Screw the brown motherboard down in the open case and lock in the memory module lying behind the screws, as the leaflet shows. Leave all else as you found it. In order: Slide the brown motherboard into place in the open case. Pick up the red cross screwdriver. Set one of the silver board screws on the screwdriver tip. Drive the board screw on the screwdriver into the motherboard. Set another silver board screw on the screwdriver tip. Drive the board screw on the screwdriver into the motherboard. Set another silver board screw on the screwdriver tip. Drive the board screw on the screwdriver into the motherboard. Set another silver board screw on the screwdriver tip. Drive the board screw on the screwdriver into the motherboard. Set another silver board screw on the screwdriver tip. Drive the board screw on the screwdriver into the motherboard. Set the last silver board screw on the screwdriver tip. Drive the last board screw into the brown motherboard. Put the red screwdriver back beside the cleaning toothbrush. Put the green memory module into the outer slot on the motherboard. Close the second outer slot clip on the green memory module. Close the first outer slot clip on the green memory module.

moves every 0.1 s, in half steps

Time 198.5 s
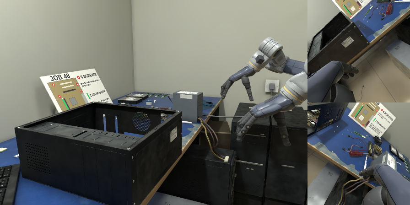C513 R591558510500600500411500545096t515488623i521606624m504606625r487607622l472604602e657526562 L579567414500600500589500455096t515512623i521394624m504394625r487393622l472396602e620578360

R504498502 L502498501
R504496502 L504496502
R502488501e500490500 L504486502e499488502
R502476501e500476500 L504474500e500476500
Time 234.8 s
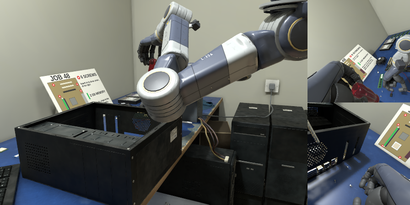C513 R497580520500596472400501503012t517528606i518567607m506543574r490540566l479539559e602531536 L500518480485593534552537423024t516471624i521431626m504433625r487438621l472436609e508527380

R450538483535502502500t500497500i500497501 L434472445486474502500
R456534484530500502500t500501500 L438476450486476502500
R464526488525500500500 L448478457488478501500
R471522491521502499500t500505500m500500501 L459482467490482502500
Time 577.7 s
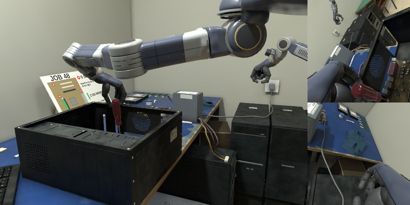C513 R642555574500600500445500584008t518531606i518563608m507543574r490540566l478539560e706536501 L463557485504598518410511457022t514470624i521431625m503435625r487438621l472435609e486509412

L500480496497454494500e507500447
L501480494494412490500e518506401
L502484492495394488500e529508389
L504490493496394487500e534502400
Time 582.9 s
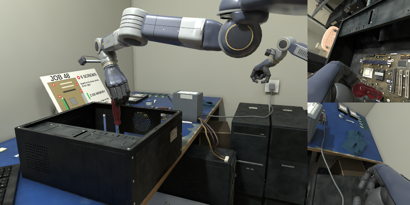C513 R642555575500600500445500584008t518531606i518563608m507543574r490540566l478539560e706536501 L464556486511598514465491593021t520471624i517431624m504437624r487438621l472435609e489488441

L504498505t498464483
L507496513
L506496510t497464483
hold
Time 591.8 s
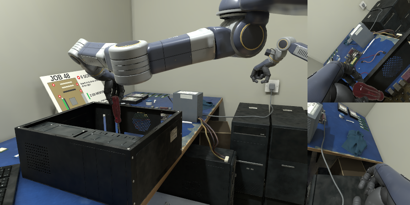C513 R642555574500600500445500584008t518531606i518563608m507543574r490540566l478539560e706536502 L462554484498599516451513414022t517471624i524432625m504436625r487438621l472435609e490510395

L504494497496400487500e531488419
L504498500497414489500e522460441
L503498499497422492500t503463482i502526490e513428457
Re499500502 L502498496497430492500t500463483i503526491
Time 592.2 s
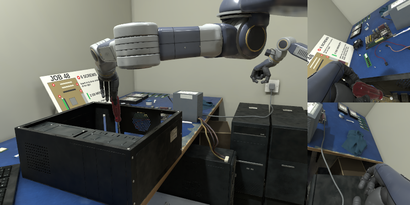C513 R642555575500600500445500584008t518531606i518563608m507543574r490540566l478539560e706536502 L462554484497599511514511402021t522470624i519431625m504437624r487438621l472435609e495501381

L504498497497438492500e503420499
L504496497499442493500t498464483i500528489
L505500498497444492500
L504496500497442492500e492464525
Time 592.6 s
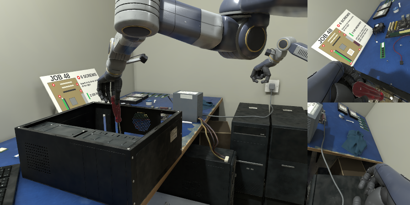C513 R642555574500600500445500584008t518531606i518563608m507543574r490540566l478539560e706536502 L463554484498600507555507417022t516469624i524431625m505434625r487438621l472435609e495484383

L504498500497438492500
L503498499497436492500i496529488m500511496
L502498496496426491500
L501496498495410488500e474496572
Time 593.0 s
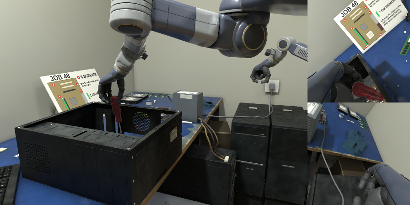C513 R642555574500600500445500584008t518531606i518563608m507543574r490540566l478539560e706536502 L463554483501600505586501450022t514469623i524431625m505434625r487438621l472435609e492482391

L504496502496398487500t507465484e473490594
L504498502494394486500
L504498500494392486500e483506606
L504498500492390485500
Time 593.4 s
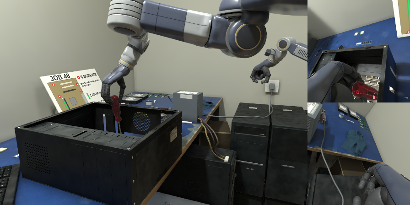C513 R642555575500600500445500584008t518531606i518563608m507543574r490540566l478539560e706536502 L464553484508600506593490536022t515469624i523431625m505434625r487438621l472435609e487482411

L505500498492390485500e495522597
L505500498492392485500
L504500500493392483500e508504583
L504500500493392483500e518476582
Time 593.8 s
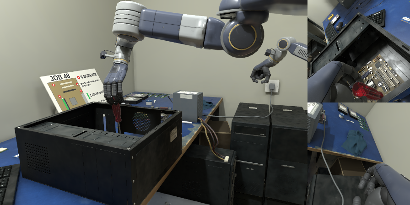C513 R642555575500600500445500584008t518531606i518563608m507543574r490540566l478539560e706536501 L464554484514599509534486593022t515470624i523431625m505434625r487438621l472435609e487485430

L501496503494392486500e518490570
L501496503496392487500e510518555
L500502500497418489500e507522535
L501510498498462495500
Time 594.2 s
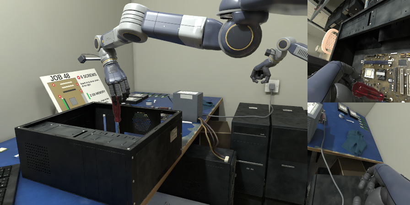C513 R642555575500600500445500584008t518531606i518563608m507543574r490540566l478539560e706536501 L464554485514598515466490594022t515470624i523431625m505434625r487438621l472435609e489485441

L503512499t507464483
L503510499
hold
hold
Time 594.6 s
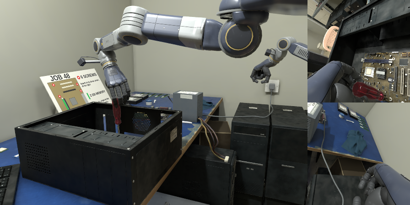C513 R642555575500600500445500584008t518531606i518563608m507543574r490540566l478539560e706536501 L464556486514598515465490593022t517470624i523431625m505435625r487438621l472435609e489487442

hold
L506500497
L512500495
hold
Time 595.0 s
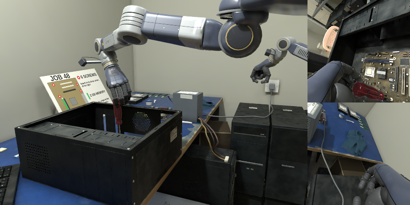C513 R642555575500600500445500584008t518531606i518563608m507543574r490540566l478539560e706536501 L465556485514598515465490593022t517470624i523431625m505435625r487438621l472435609e489487441

hold
hold
hold
L504500497
L504502497
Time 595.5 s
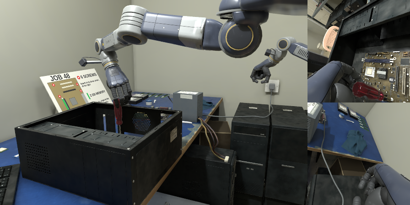C513 R642555575500600500445500584008t518531606i518563608m507543574r490540566l478539560e706536501 L466557485514598515466490593022t517470624i523431625m505435625r487438621l472435609e489487440

L501502498
L501502498
L503502499
hold
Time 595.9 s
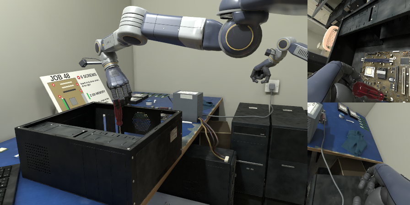C513 R642555575500600500445500584008t518531606i518563608m507543574r490540566l478539560e706536501 L466557486514598515465490593022t517470624i523431625m505435625r487438621l472435609e489487441

hold
hold
L496500500499540502500
L492500503500578504500e508478515
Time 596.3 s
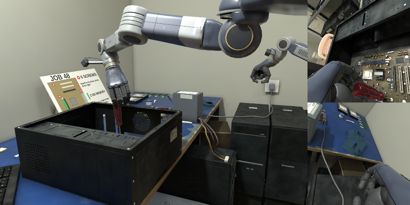C513 R642555574500600500445500584008t518531606i518563608m507543574r490540566l478539560e706536501 L465557486516598512486490598022t517470624i523431625m505435625r487438621l472435609e489487441

L496500503501590507500
L502502496503590511500
L504502493505590512500e487490451
L504502493505590512500e482514439
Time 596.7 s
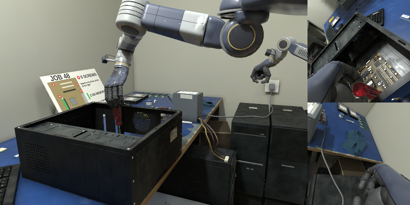C513 R642555575500600500445500584008t518531606i518563608m507543574r490540566l478539560e706536501 L465557485514599504553490584022t517470624i523431625m505435625r487438621l472435609e489481435

L503502495505588512500e484520435
L502500496505588512500
L500500496505588512500
L500502496505588512500
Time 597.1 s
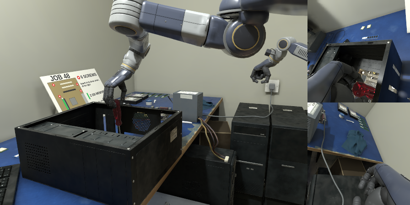C513 R642555575500600500445500584008t518531606i518563608m507543574r490540566l478539560e706536502 L465558485506600500595494531022t517470624i523431625m505435625r487438621l472435609e487481420

L501502494505588512500
L501500494506584510500e510496420
L500500496503552506500t504464484i497529489
hold
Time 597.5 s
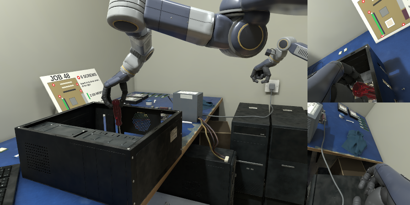C513 R642555574500600500445500584008t518531606i518563608m507543574r490540566l478539560e706536502 L464558484500600501598500482022t517470624i523431625m505435625r487438621l472435609e488480404

hold
hold
L501502498504522502500
L500502496504546505500e511498456
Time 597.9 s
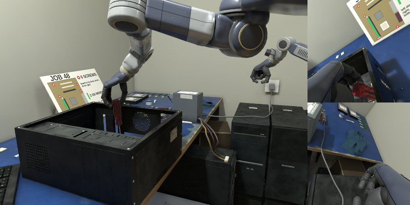C513 R642555575500600500445500584008t518531606i518563608m507543574r490540566l478539560e706536502 L464558484499600503596502471022t516470624i523431625m505435625r487438621l472435609e489480401

L499504493503552506500
L498504495503554508500
L499504497503554506500e515496458
L499504497503554506500
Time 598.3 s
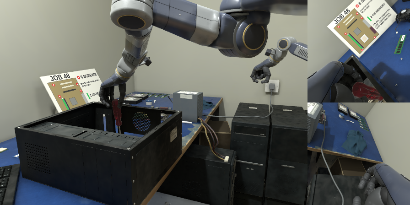C513 R642555574500600500445500584008t518531606i518563608m507543574r490540566l478539560e705536502 L464558484496600506576507435022t516470624i523431625m505435625r487438621l472435609e492479391

L499504497503554506500
L499504497503550506500e510494480
L497502496503530504500
hold
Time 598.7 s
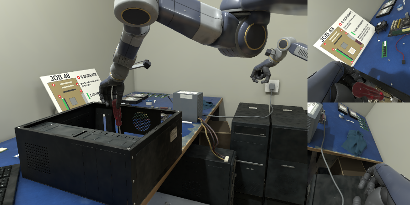C513 R642555574500600500445500584008t518531606i518563608m507543574r490540566l478539560e705536502 L463558484494599510553511416022t516470624i523431625m505435625r487438621l472435609e495477387

L498502499500502500500
L501502498
hold
L502502496500502500500
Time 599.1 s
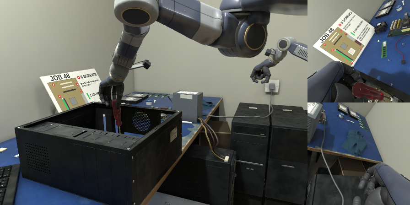C513 R642555575500600500445500584008t518531606i518563608m507543574r490540566l478539560e705536502 L464558484494599510553511416022t516470624i523431625m505435625r487438621l472435609e495477387

L499502497499516502500
L499502497500532504500
L496504498502540505500e499576468
L496504498502546505500
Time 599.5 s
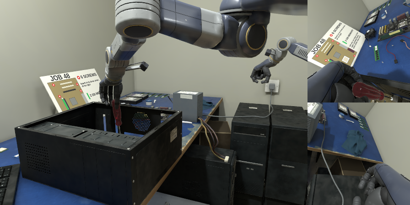C513 R642555575500600500445500584008t518531606i518563608m507543574r490540566l478539560e705536502 L463558484493599512530513406022t518470624i523431625m505436625r487438621l472435609e495484383

L499504497503552506500
L501502498503556506500t503465483i497527489m501508496
L500502500503556506500
L499502502503556506500t500465484m501507497e490554528
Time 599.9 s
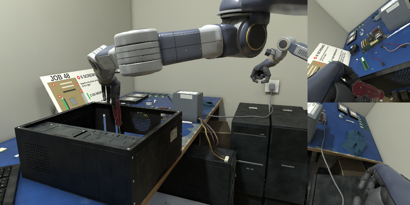C513 R642555574500600500445500584008t518531606i518563608m507543574r490540566l478539560e705536502 L462558484494598517490516402020t524469623i518430625m505437624r487438621l472435609e495505381

L502502501504548505500t496465484i501528490
L504500500504526502500
L503500499500508500500t492466485
hold
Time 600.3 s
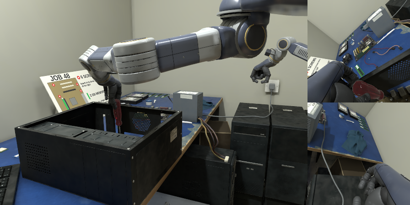C513 R642555574500600500445500584008t518531606i518563608m507543574r490540566l478539560e705536502 L462558484496598519473517405020t524468623i517429625m504437624r487438621l472435609e494509385

Lt490467485m501507497
L503502499
L503504499
L503506499502506501500t490467484
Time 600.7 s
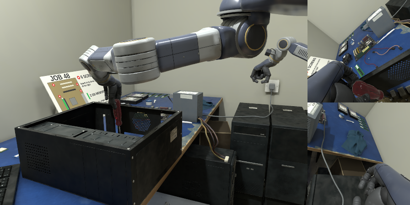C513 R642555574500600500445500584008t518531606i518563608m507543574r490540566l478539560e706536502 L463558484496598519473517405020t523468623i517429625m504437625r487438621l472435609e494509385

L501506498501518503500
L500506500500528504500
L501506503503530504500
L502506501503532504500t489467484i503530489e490506528
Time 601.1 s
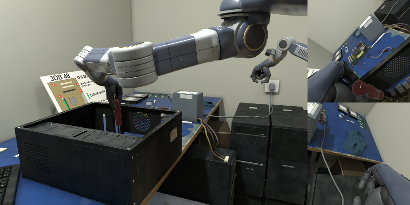C513 R642555575500600500445500584008t518531606i518563608m507543574r490540566l478539560e705536502 L462558485497598521455518412020t523468623i516429625m504437625r487438621l472435609e492511388

L502506501500532504500
L502506501501528503500
L503506499502516501500
hold
